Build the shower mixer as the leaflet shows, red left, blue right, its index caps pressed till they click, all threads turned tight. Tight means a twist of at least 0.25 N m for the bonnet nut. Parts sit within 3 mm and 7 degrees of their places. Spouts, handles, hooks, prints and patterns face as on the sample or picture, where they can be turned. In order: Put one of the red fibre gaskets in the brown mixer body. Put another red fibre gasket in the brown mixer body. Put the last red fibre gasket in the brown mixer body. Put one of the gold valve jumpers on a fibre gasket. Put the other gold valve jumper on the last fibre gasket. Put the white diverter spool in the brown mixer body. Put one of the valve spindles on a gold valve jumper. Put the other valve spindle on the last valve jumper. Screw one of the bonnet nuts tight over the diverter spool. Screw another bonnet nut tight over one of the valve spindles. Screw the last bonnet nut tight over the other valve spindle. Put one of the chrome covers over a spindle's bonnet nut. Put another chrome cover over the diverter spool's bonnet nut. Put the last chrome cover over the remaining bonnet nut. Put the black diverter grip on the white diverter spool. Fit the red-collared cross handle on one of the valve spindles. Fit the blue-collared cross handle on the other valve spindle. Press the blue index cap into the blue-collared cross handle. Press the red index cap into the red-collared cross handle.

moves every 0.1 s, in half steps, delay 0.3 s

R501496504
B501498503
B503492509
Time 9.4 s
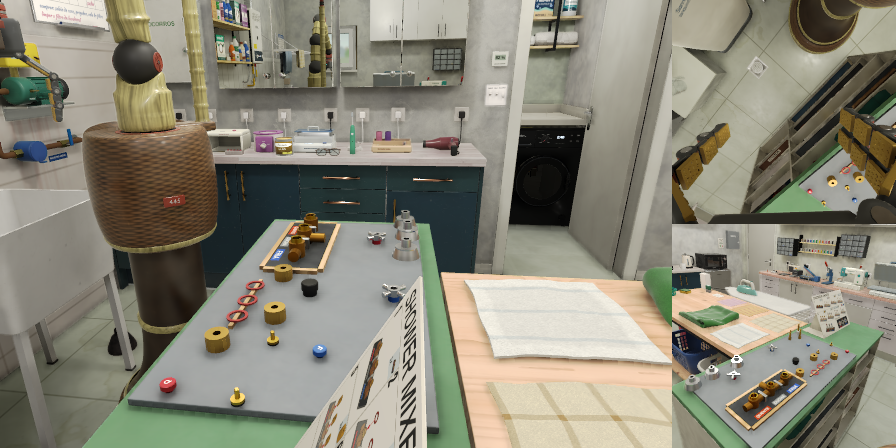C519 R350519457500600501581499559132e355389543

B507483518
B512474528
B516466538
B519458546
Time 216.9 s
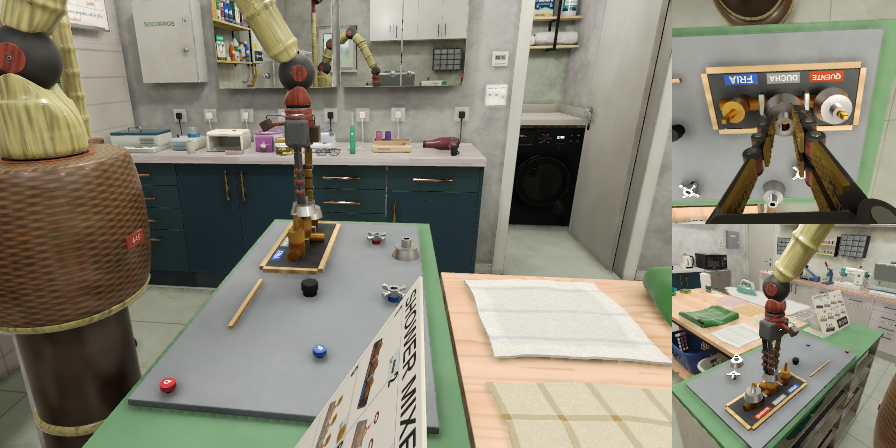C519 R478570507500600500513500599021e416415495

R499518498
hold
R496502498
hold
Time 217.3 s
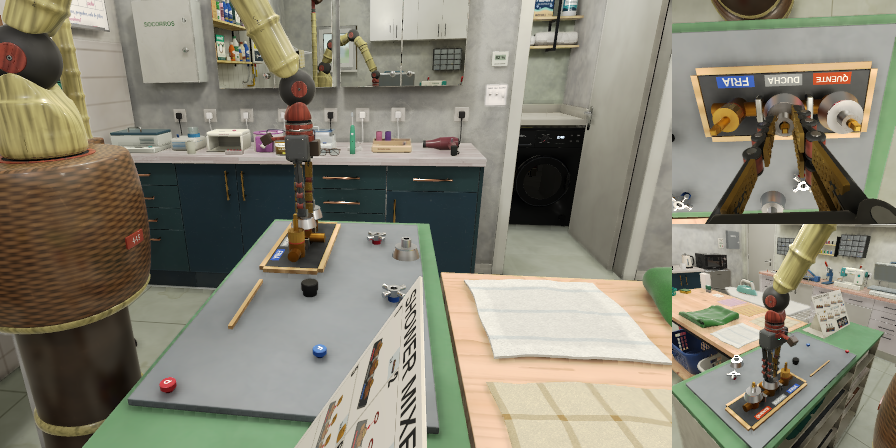C519 R477578507500600500513500599021e420420496

hold
R496502498500500500512
hold
hold
hold
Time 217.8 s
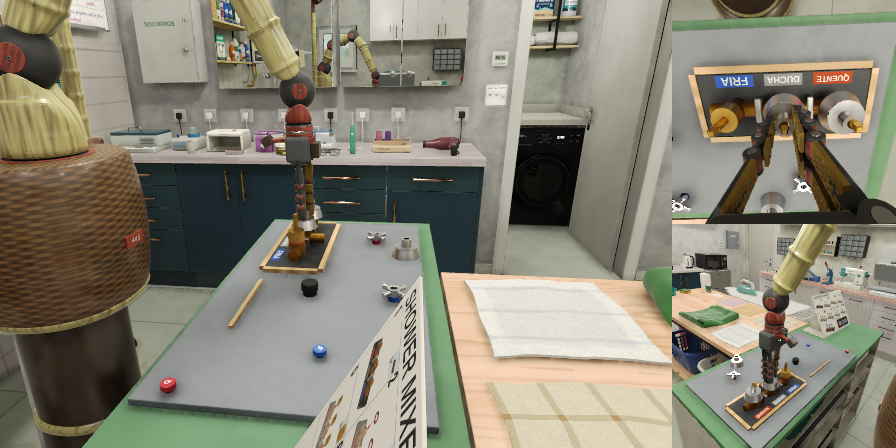C519 R478578507500600500513500599021e421420496

hold
hold
hold
hold
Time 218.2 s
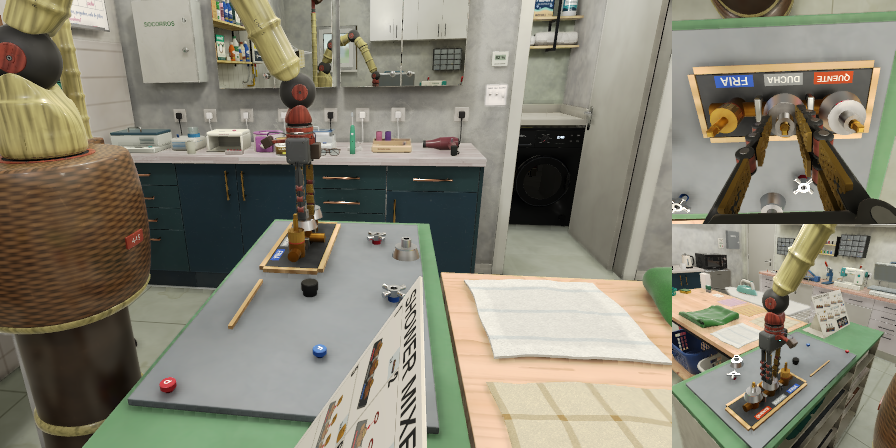C519 R478579507500600500513500599033e421421496

R496484498
R497468499500500500504
R507440496
R518426492
R552444482
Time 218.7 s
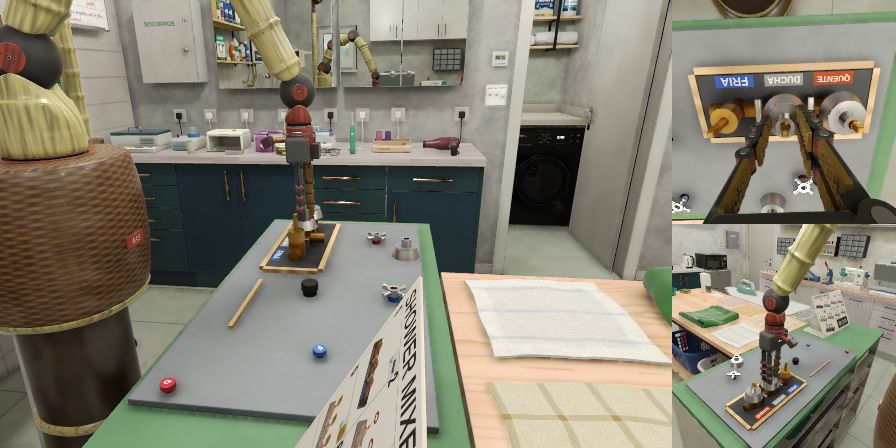C519 R477578506500600500513500599033e420420496

R585478471
R605510467
R610520466
R604522468
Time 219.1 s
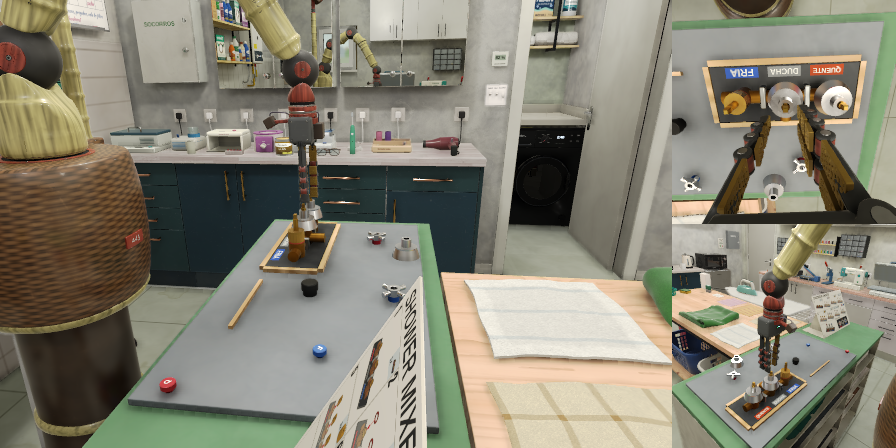C519 R482566505501600500513500599037e417414494

R601518467
R598518466
R601520467
R601524467
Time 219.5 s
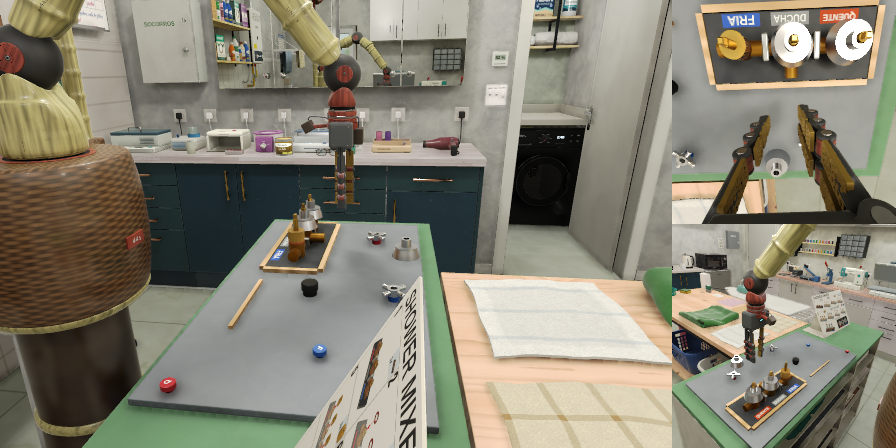C519 R505570499499600500513500599037e430426490

R596526470
R574532476
R548536484
R523530491
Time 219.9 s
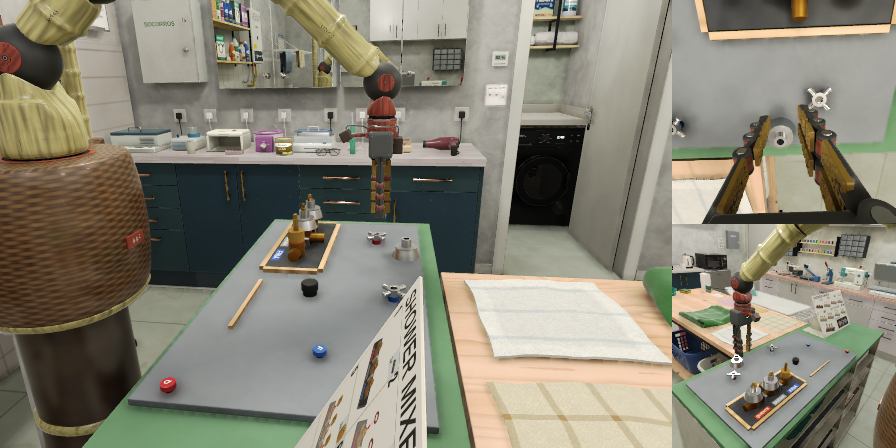C519 R526575492499600500513500599037e442442487

R507518496
R499508498
hold
R497498499
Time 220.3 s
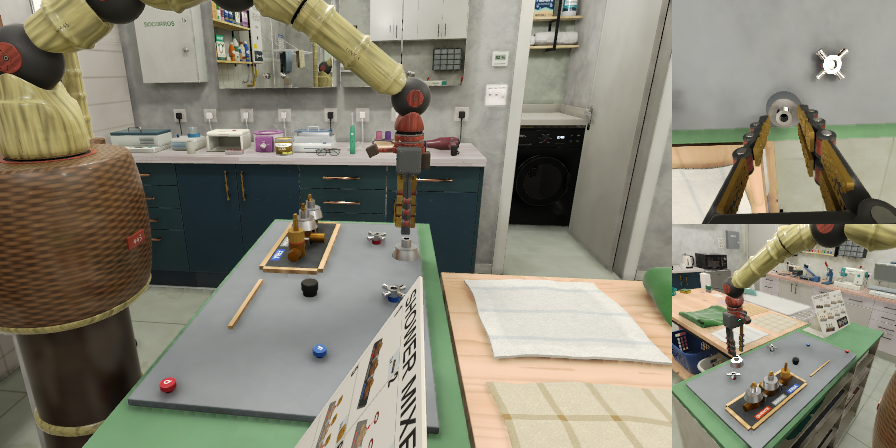C519 R538583489499600500513500599037e448456485

hold
hold
R497504499
R496512498
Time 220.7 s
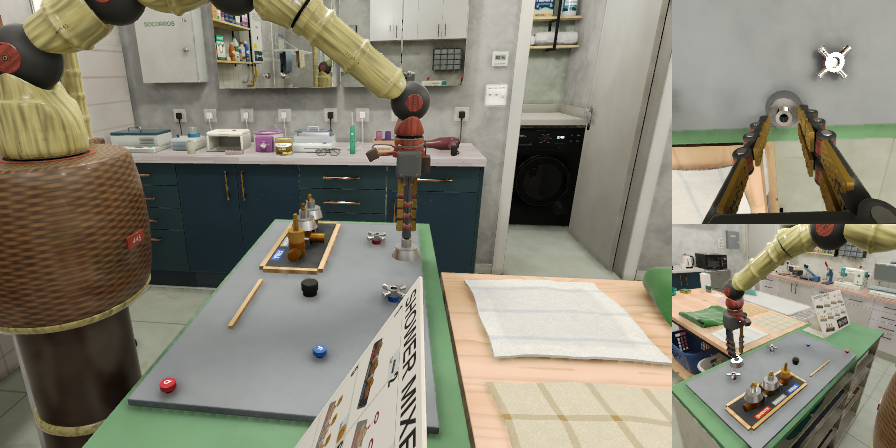C519 R538584489500600500513500599037e449457485

R496522498
R499526498500500500479
R499522498
R496514498
R496504498
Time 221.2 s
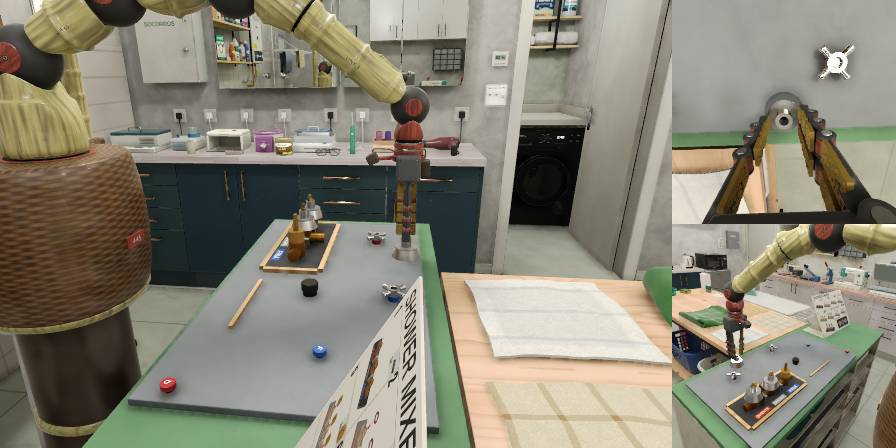C519 R538587489500600500513500599037e449459485

hold
hold
hold
hold
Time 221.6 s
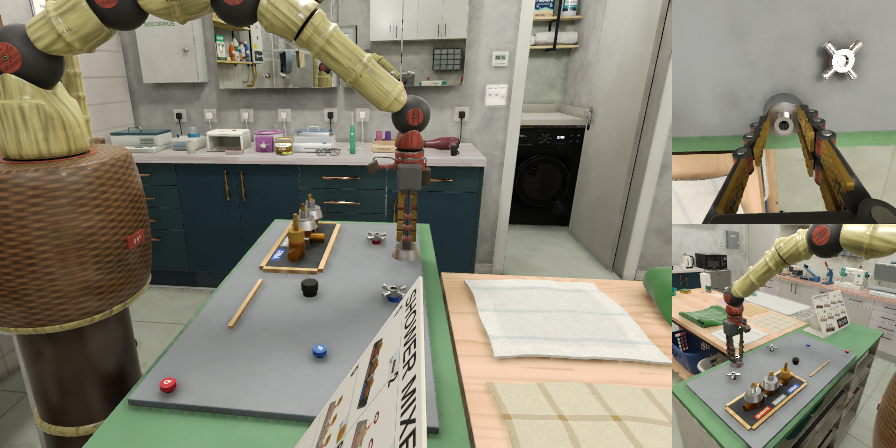C519 R538591489500600500513500599036e450462485

hold
R495484499500500500492
R487470498
R466450497
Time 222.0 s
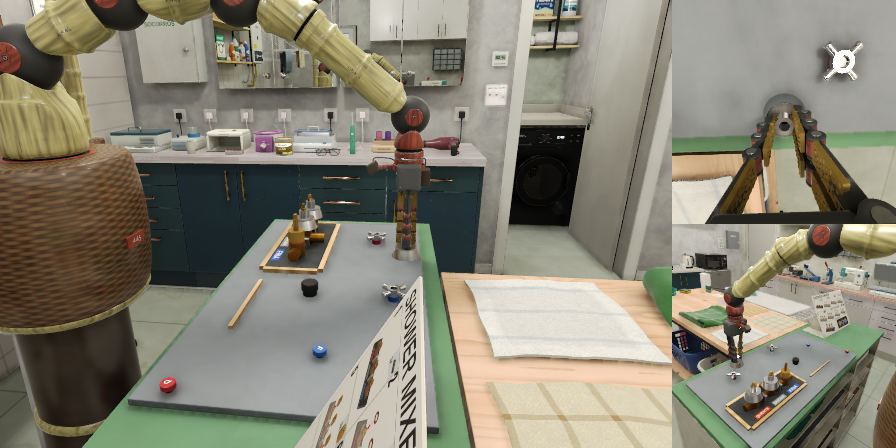C519 R538591489500600500513500599022e450462485

R440438496
R418432494
R406434494500500500504
R400438495
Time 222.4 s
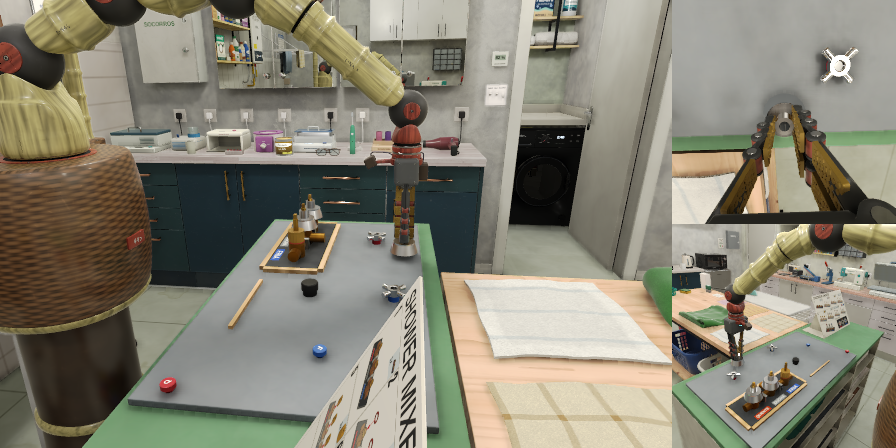C519 R536587488500600500513500599021e448456485

R400442495
R400444495
R399446494
R399448494
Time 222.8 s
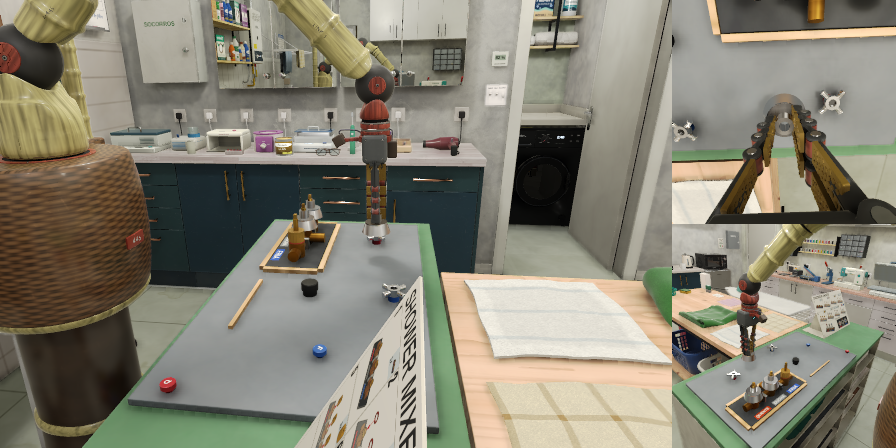C519 R518574488502600500513500599021e436435484

R399452494
R402460494
R409470495
R421490495
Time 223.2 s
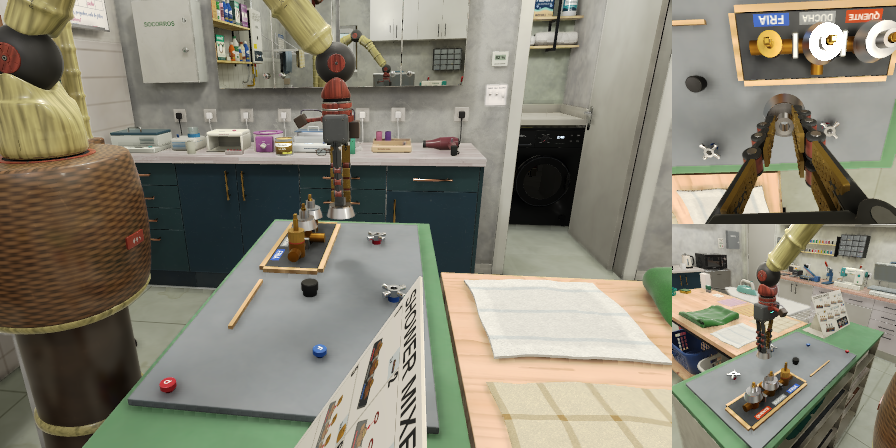C519 R498563487501600500513500599021e422418484

R438506497
R461518497
R485518497
R496510498
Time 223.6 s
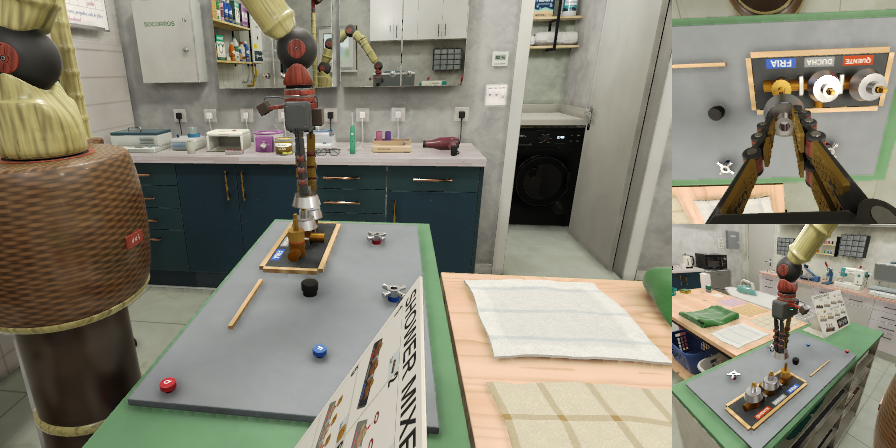C519 R479558486501600500513500599021e410408483

hold
hold
hold
hold
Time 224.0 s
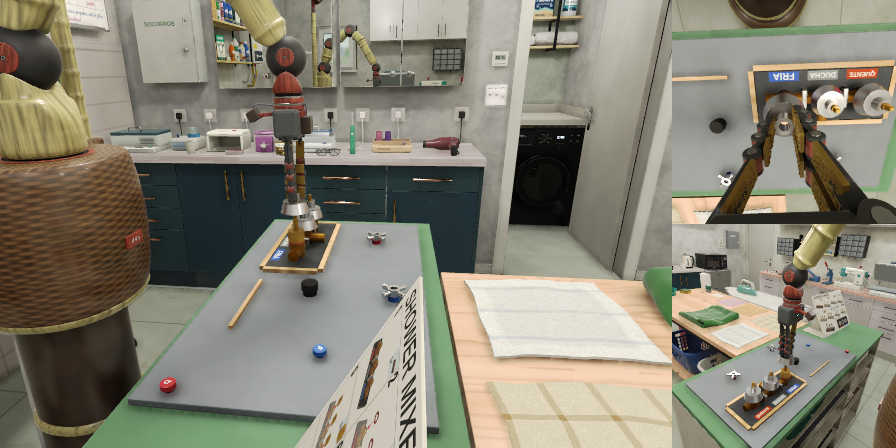C519 R475562486500600500513500599021e410409483

R496506498
R499518498
R499532498
R497540499
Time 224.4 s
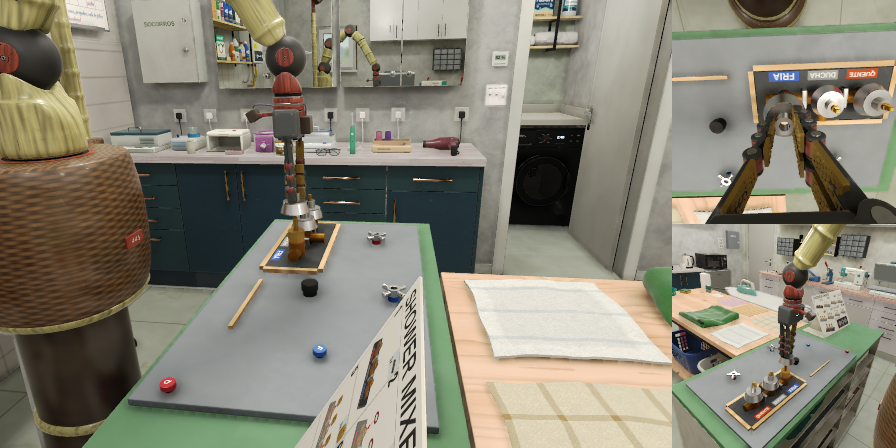C519 R474561486500600500513500599021e410408483

R496542498
R496536498
R496534498
R496534498
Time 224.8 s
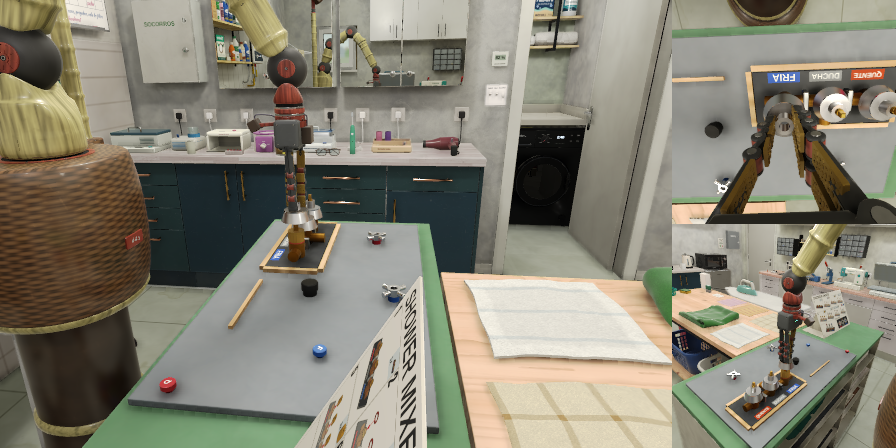C519 R474568486500600500513500599021e413412484

R497528499
R499518498
hold
R496502498
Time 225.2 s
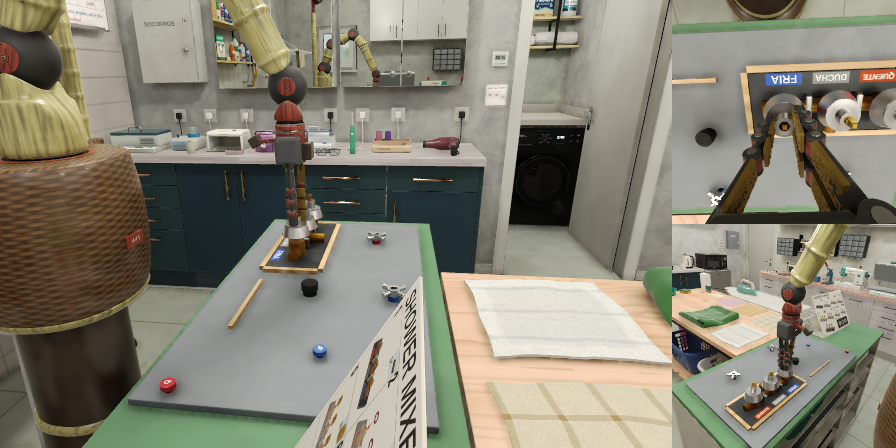C519 R474576486500600500513500599021e418417484

hold
hold
R496502498500500500512
hold
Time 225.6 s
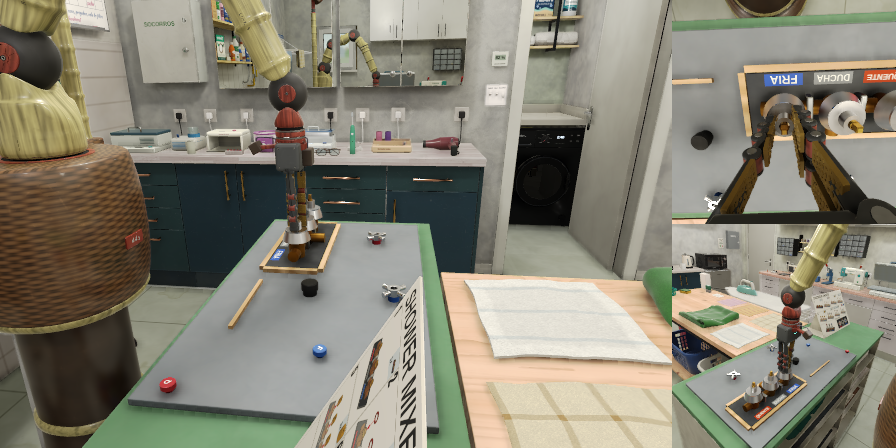C519 R475578486500600500513500599021e419419484

hold
R496500498
hold
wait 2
R496498500
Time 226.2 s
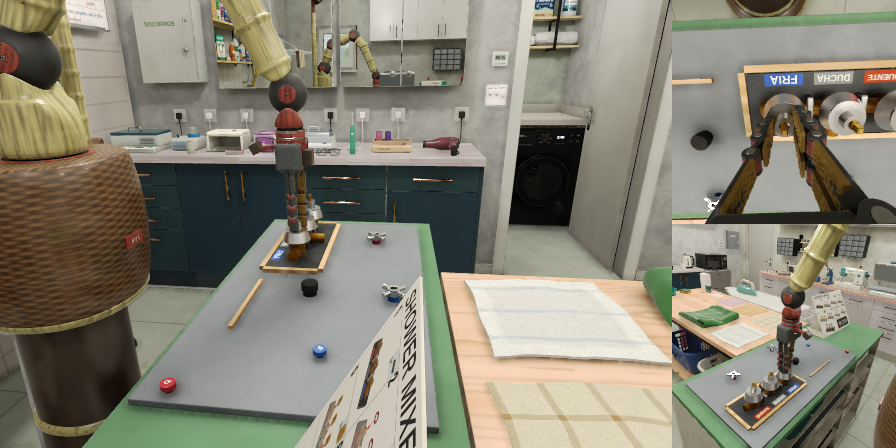C519 R474579486500600500513500599025e419419484

hold
hold
hold
R497486499
